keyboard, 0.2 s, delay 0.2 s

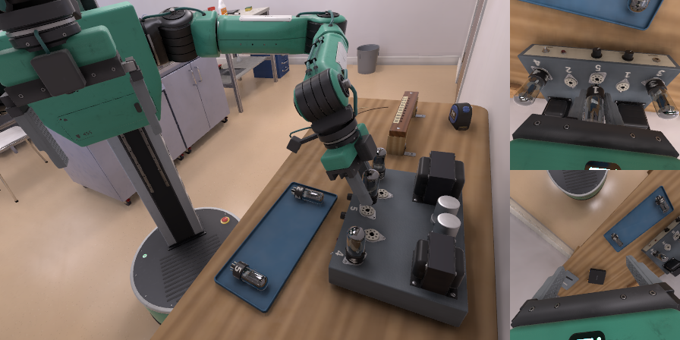R -219 151 306, 0 100 0, 92 0 40, 110. L 150 392 395, 36 90 -24, 56 0 83, 31. Camera 506, -11 60 79, 98 18 0

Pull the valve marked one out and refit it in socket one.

R> d1 s1 L> d1 r1 x10
